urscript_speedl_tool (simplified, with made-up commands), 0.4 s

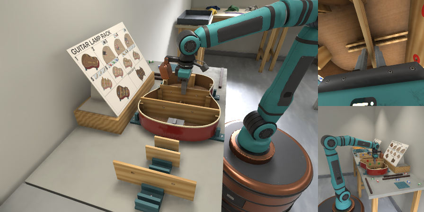R 110 466 748, -1 100 0, -30 -1 -95, 20. Camera 549, -1 60 80, 100 2 0

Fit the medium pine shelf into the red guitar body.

speedl(in_tool([0.000, 0.002, -0.059, 0.00, 0.00, 0.00]), a=5)
rq_move(208)
